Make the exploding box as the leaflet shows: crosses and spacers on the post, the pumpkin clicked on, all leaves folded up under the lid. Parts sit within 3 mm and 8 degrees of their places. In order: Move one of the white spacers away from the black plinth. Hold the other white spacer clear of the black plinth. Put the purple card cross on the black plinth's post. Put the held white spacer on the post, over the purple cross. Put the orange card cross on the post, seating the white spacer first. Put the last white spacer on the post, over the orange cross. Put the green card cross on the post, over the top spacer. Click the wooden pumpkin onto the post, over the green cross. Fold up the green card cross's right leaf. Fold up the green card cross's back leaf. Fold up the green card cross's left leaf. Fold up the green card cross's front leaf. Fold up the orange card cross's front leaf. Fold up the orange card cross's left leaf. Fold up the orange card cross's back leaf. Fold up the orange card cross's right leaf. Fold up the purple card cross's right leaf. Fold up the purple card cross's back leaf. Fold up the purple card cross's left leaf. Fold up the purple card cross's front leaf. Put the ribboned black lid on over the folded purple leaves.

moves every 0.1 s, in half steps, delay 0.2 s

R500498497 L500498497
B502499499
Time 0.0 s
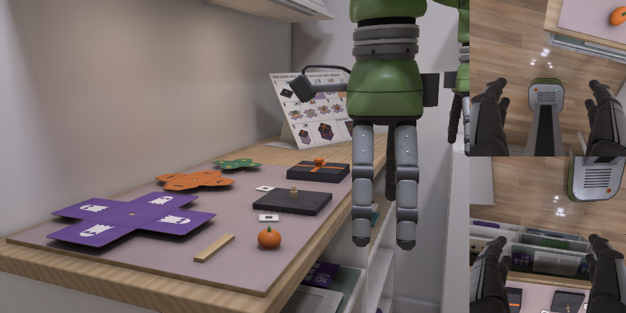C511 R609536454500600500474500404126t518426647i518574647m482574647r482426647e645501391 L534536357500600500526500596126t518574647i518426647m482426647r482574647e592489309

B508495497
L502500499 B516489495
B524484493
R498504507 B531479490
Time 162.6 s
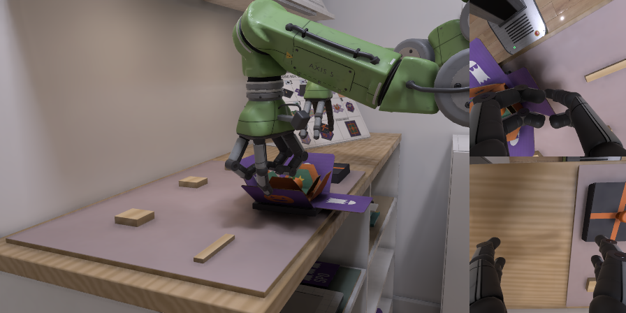C511 R557543559500600500456500410126t519418642i518581642m482581642r482419642e601497497 L512547429503600506418506443000t500500647i518489609m482489608r482511608e574507388

L539486578494500502500
L538502574494500502500t500501501
L533512560
L525512544
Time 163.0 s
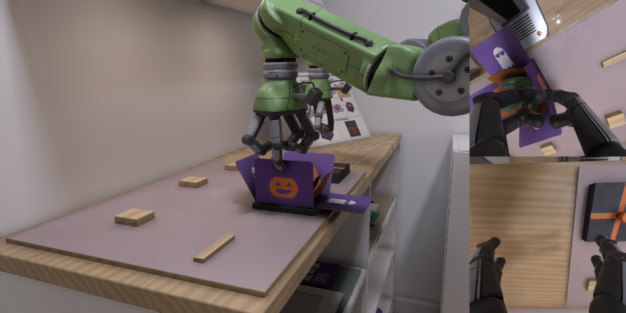C511 R557543559500600500456500410126t519418642i518581642m482581642r482419642e601497497 L519542444500600500418500443000t500500647i518489609m482489608r482511608e570504391

L514508522t501500500
Lt501499499
Lt501498499
Lt500498499
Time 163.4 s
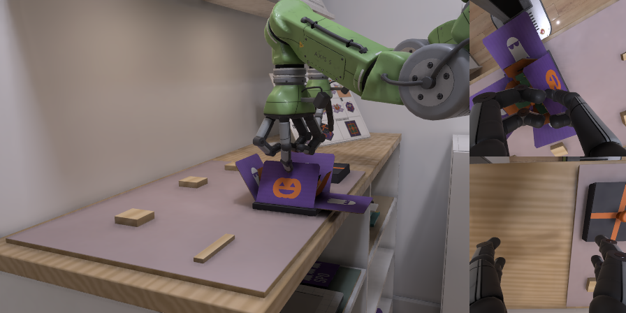C511 R557544559500600500456500410126t519418642i518581642m482581642r482419642e601497497 L523544452500600499418500443000t500502648i518489609m482489608r482511608e568506395

Lt500498499
L503496498501496502500
L515480494503470500500
L533466488504442499500
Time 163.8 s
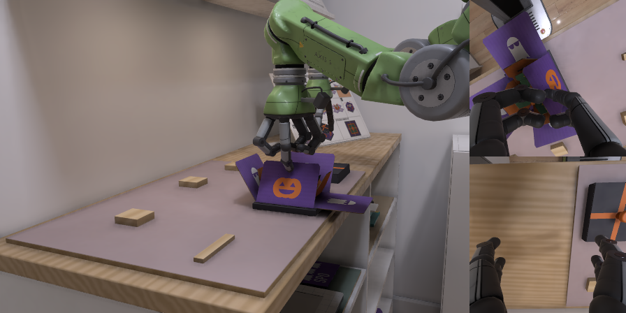C511 R557543559500600500456500410126t519418642i518581642m482581642r482419642e602497497 L523544452500600499418500443000t500500647i518489609m482489608r482511608e568506394

L558470481504426499500t500499499
L581486474504424499500
L597508469506424501500e545496426
L602524468504424502500t500501501e538496414
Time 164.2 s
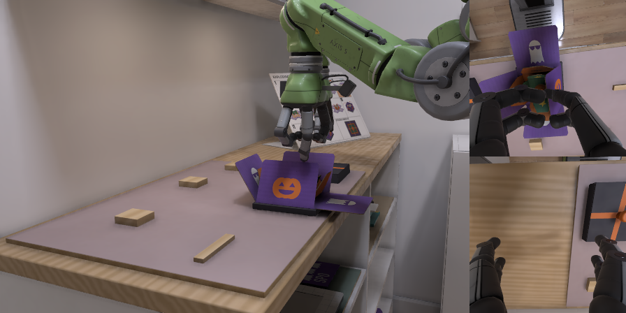C511 R557544559500600500456500410126t519418642i518581642m482581642r482419642e602497497 L532539449500600503449502414000t500499646i518489609m482489608r482511608e572506390

L600542470506424501500
L590558473506424501500
L569576478504424502500
L546586485503428500500
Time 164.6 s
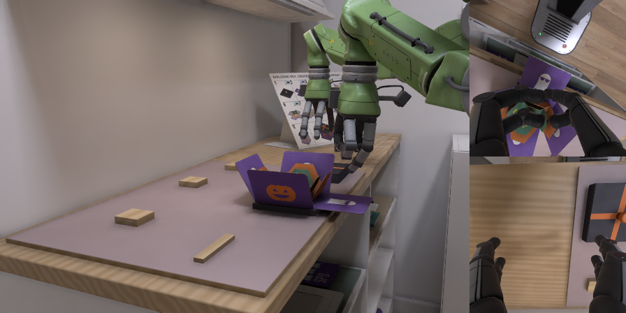C511 R557543559500600500456500410126t519418642i518581642m482581642r482419642e601497498 L553545443495600505502505400000t500500647i518489609m482489608r482511608e579508373

L524566492503454500500
L509540498502482499500
L500518500
L496506501
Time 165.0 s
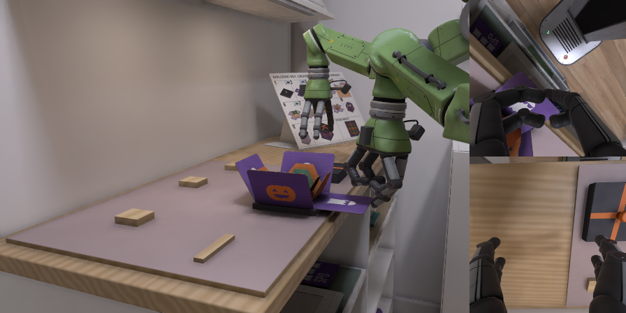C511 R557543559500600500456500410126t519418642i518581642m482581642r482419642e601497498 L561560441492600504541507409000t500500647i518489609m482489608r482511608e577515364

L492500503
L490498503
L494484502
L496466501
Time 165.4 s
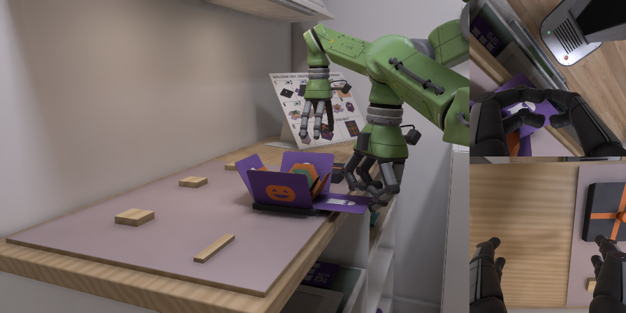C511 R557543559500600500456500410126t519418642i518581642m482581642r482419642e601497498 L559561441493600504542507409000t500500647i518489609m482489608r482511608e577516365

L494450502
L486442505
L476440511498500497500t499499499
L463442518495500494500
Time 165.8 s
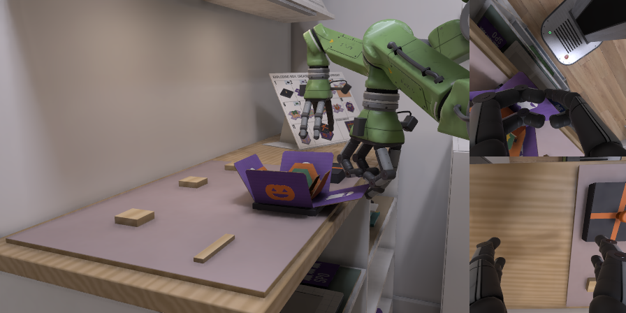C511 R557544559500600500456500410126t519418642i518581642m482581642r482419642e601497498 L558554442493600504541507409000t501501647i518489609m482489608r482511608e577515367

L443452528495500494500
L428466537496500495500t499500500
L422486539498500494500t500501501
L427502535498500494500t500502501
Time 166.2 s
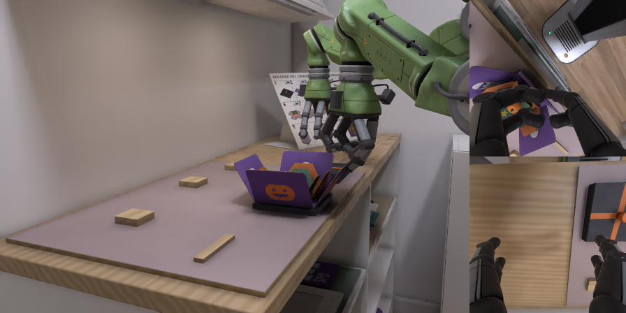C511 R557543559500600500456500410126t519418642i518581642m482581642r482419642e601497497 L548543447497600502542503409000t500500647i518489609m482489608r482511608e577510378

L438510527t501500500
L454512519t500501500
L477508510t500497499
L496500501t500496498
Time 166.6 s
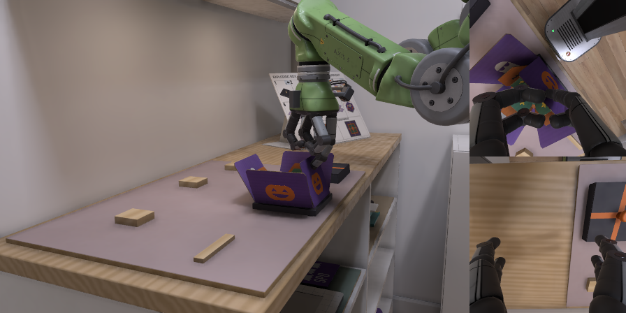C511 R557544559500600500456500410126t519418642i518581642m482581642r482419642e601497497 L533544454501600500542499409000t500502648i518489609m482489608r482511608e571507392

L508486494
L516472491t500497498
L516458491t500498499
L514452492
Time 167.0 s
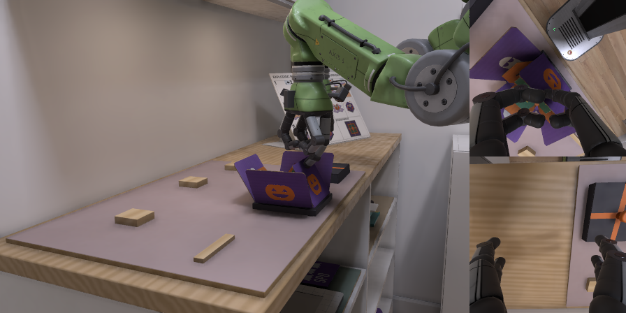C511 R557544559500600500456500410126t519418642i518581642m482581642r482419642e602497497 L533542455500600500542500409000t500500646i518489609m482489608r482511608e570508393

L508460494
L505474496t500501501
L503488498
Le504462492
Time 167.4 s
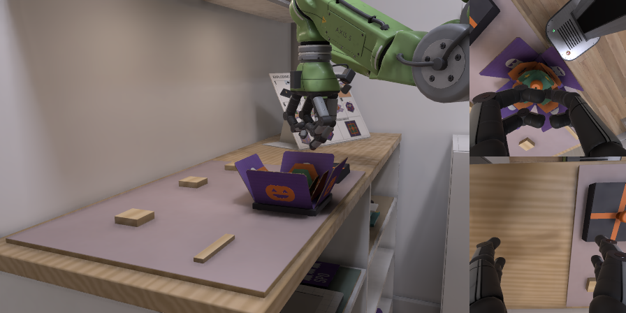C511 R557544559500600500456500410126t519418642i518581642m482581642r482419642e601497497 L535534453500600500542500409000t500498646i518489609m482489608r482511608e571500391

L502498499t500501500
hold
hold
hold
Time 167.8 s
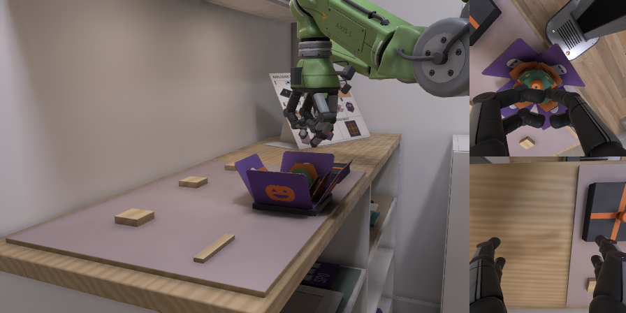C511 R557544559500600500456500410126t519418642i518581642m482581642r482419642e601497497 L535533454500600500542500409000t500500647i518489609m482489608r482511608e571498391

Lt503511504i500497511m500497511r500503511
Lt507533508i500480531m500480531r500520531
Lt512555504i500454537m500454537r500546537
Lt513555498i500445525m500445525r500555525
Lt509540493i500461508m500461508r500539508
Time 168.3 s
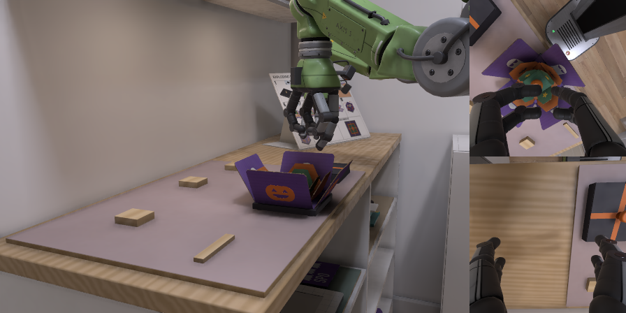C511 R557544559500600500456500410126t519418642i518581642m482581642r482419642e601497497 L535533454500600500542500409027t505522653i518478631m482478631r482522631e571498391

Lt506522494i500478499m500478499r500522499
Lt504509496
Lm500496499
Lt501502499
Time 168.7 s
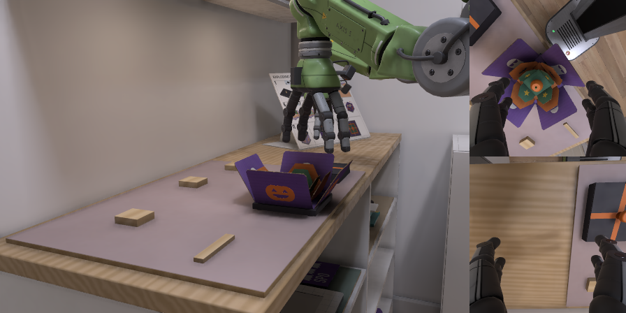C511 R557544559500600500456500410126t519418642i518581642m482581642r482419642e601497497 L535533454500600500542500409126t517572648i518428647m482428647r482571647e571498391

Lt500501500
R501498494 L498500497t500494500i500503500m500503500r500496500
R500500483 L486500495500500497500t500487500i500509500m500508500r500491500
R496504465e504504492 L470500490502502493500t500488500i500511500m500512500r500488500e492486506
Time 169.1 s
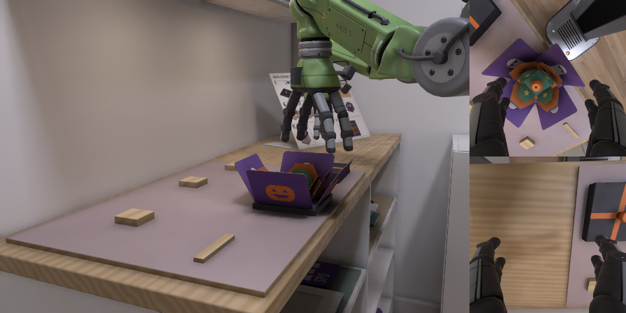C511 R557544559500600500456500410126t519418642i518581642m482581642r482419642e601497497 L535533454500600500542500409126t518574646i518426647m482426646r482574646e571498391

R491508439 L444500485504502489500t500491500i500510499m500511500r500488500
R487510412 L420502483508504487500t500494500i500510499m500511500r500488500
R484514389 L396504478510504483500t500495500i500511500m500511500r500488500
R483514378 L381504475510506480500t500495500i500512500m500511500r500488500
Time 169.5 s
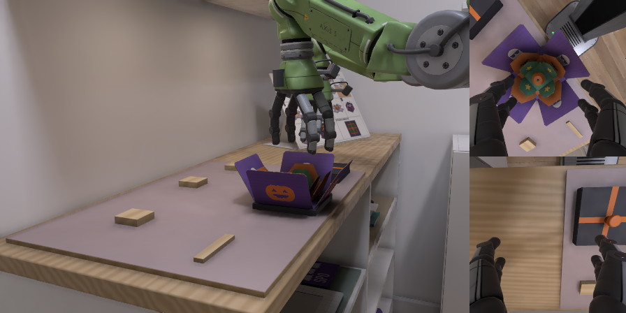C511 R556545550500600501456500410126t519418642i518581642m482581642r482419642e603498493 L526533452507600502541499409104t518560647i518439647m482440647r482560647e569496393

R485516384 L374508472511506474500t500495500i500512500m500511500r500488500
R487514402 L378516474513506470500t500493500i500512500m500512500r500488500
R491510434 L403530481515506461500t500492500i500512500m500512500r500488500
R495504464 L431546485519504453500t500491500i500512500m500512500r500488500
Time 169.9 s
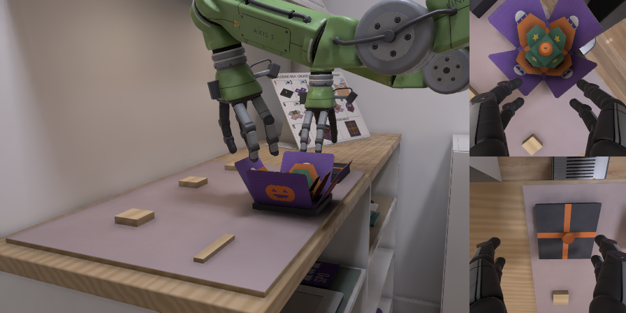C511 R552548526500600501456501410126t519418642i518581642m482581642r482419642e611502481 L502535447525596509537499407084t518553647i518453647m482453647r482545647e553491401

R499502478e503502498 L453552488521504452500t500491500i500512500m500512500r500488500e384470512
R502500486 L470550493519502453500t500491500i500506500m500506500r500495500
R501500492 L482544496516502458500t500490500i500505500m500505500r500495500
R501500494 L489534496513500470500t500488500i500504500m500504500e426502508
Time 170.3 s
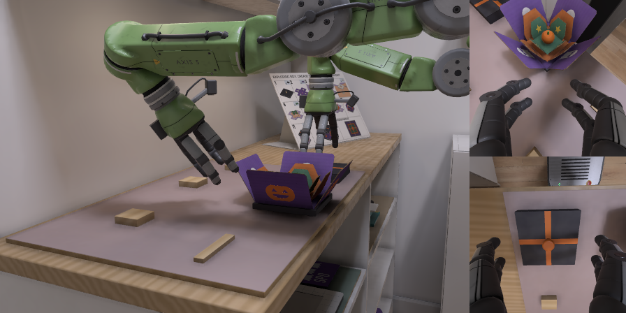C511 R551549518500600501456501410126t519418642i518581642m482581642r482419642e615504478 L488544445557580519533499405059t518542647i518467647m482467647r482531647e527484406

L496522498508500481500t500498499i500505499m500505499r500495499
L502512499t500499500i500501500m500501500r500499500
R504498499 Lt500499500i500501500m500501500
Lt500494499i500505499m500505499r500495499
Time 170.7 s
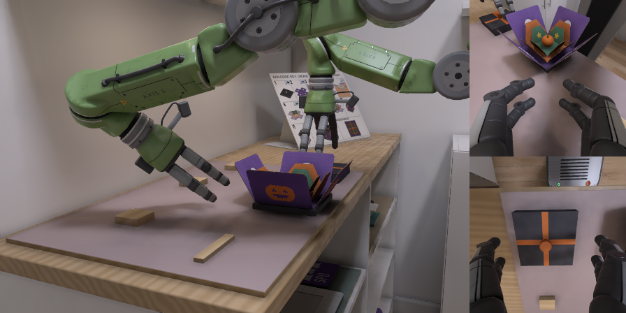C511 R550549517500600501456500410126t519418642i518581642m482581642r482419642e615505478 L486551444573563524532500405045t518533646i518472646m482472646r482527646e510482408

Lt500497500i500501500m500501500r500501500
L503498500500500500500t500498500i500503500m500503500r500498500
Li500498501m500498501r500503501
R501500502 Lt500499500m500498500
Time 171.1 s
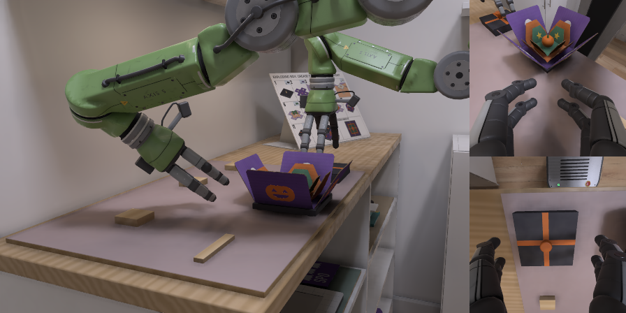C511 R551549517500600500456500410126t519418642i518581642m482581642r482419642e615505478 L486551444573564524532500405039t518529646i518474646m482474646r482526646e510482408

R501500502 L502498499i500498500r500502500
hold
hold
R501512502e498496501
R501526504e498504501 Le498498501
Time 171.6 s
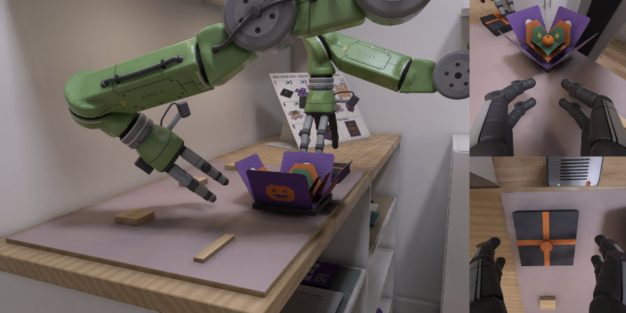C511 R551549517500600500456500410126t519418642i518581642m482581642r482419642e615505478 L486551444573564524532500405040t518528646i518472647m482472646r482528647e509482408

R501536504
R499542506500502500500
R500536503
R501526502
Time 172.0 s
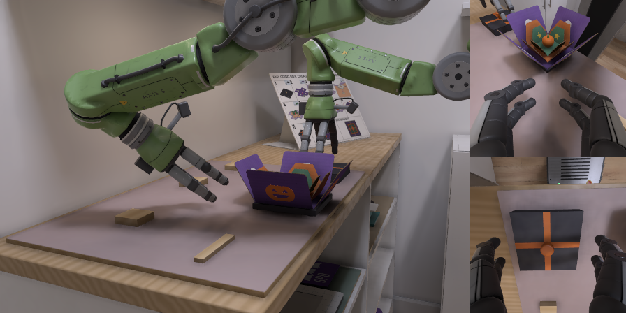C511 R550554518500600500456500410126t519418642i518581642m482581642r482419642e615506478 L486551444573564524532500405040t518528646i518472646m482472646r482528647e509482408

R504514499
hold
hold
hold
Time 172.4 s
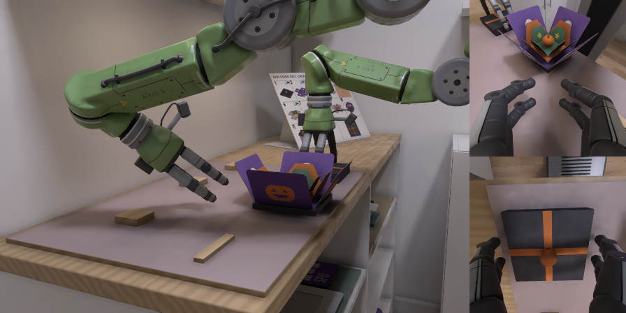C511 R550560519500600500455500410126t519418642i518581642m482581642r482419642e615508478 L486551444573564524532500405040t518528646i518472646m482472646r482528647e509482408

Rt500503502i500498502m500497502r500502502
Rt500505503i500496503m500495503r500504503
Ri500495503r500505503
Rt500504502i500493503m500495503r500507503
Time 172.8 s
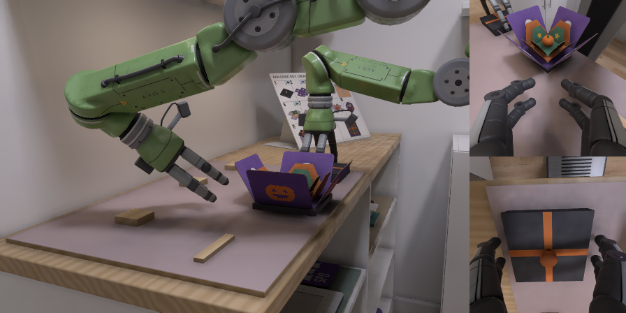C511 R550560519500600500455500411126t519420643i518581643m482580643r482419643e615508478 L486551444573564524532500405040t518528646i518472646m482472646r482528647e509482408

Ri500493502m500495502r500507502
Rt500502501i500494501m500495501
Rt500502501i500495501m500495501r500505501
Rt500503501i500495500m500495500r500505500
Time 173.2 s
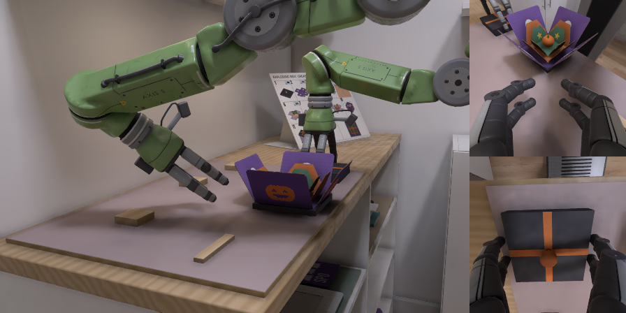C511 R550560519500600500455500411126t519425646i518573646m482574646r482427646e615508478 L486551444573564524532500405040t518528646i518472646m482472646r482528647e509482408

Rt500504500i500495500m500495500r500505500
Rt500505500i500501500m500500499r500499500
Rt500505500i500501500m500501500r500500501
Rt500503501i500492502m500492502r500509502
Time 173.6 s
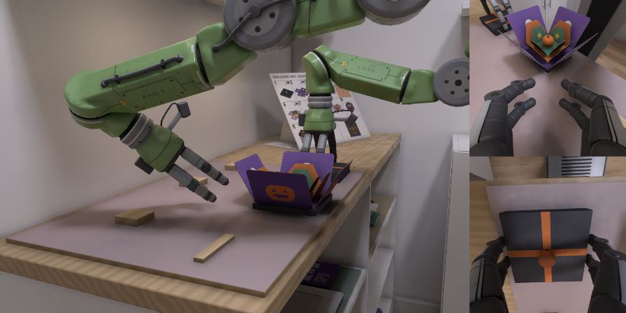C511 R550560519500600500455500411124t519429646i518569646m482569646r482430646e615508478 L486551444573564524532500405040t518528646i518472646m482472646r482528647e509482408

Rt500507503i500481503m500481504r500518503
Rt500513504i500473504m500472505r500525504
R500498500t500515504m500474504r500526504
R500490500i500477503r500526504
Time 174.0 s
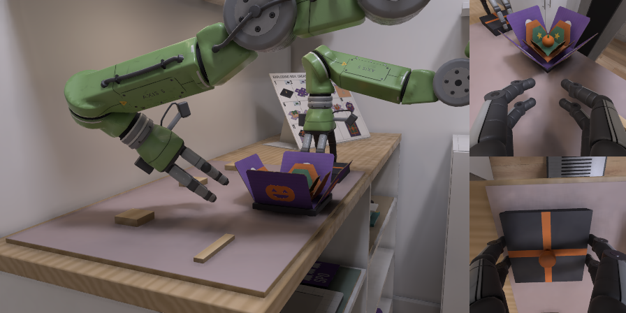C511 R550560519500600500455500411120t519430647i518567647m482567647r482431646e615508478 L486551444573564524532500405040t518528646i518472646m482472646r482528647e509482408

R502480499i500479503m500477503r500526504
R502466499
R503456500
R503456500
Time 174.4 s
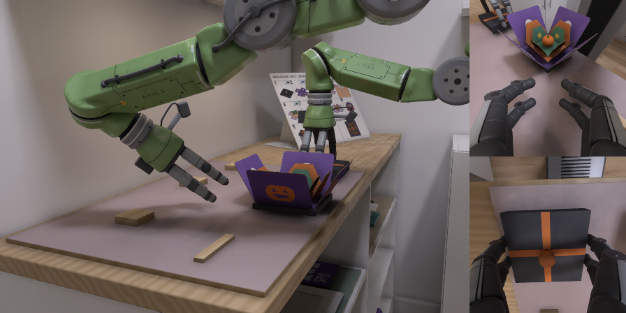C511 R550558519500600500455500411118t519432648i518565647m482566647r482432647e615508478 L486551444573564524532500405040t518528646i518472646m482472646r482528647e509482408

R502464499
R502480499
hold
hold
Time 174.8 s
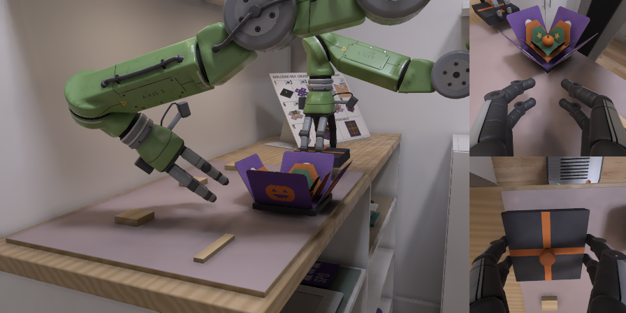C511 R550550519500600500455500411117t519432648i518565647m482565647r482433647e614505478 L486551444573564524532500405040t518528646i518472646m482472646r482528647e509482408

R500488487
R501472472
R500452450
R499438428498500501500
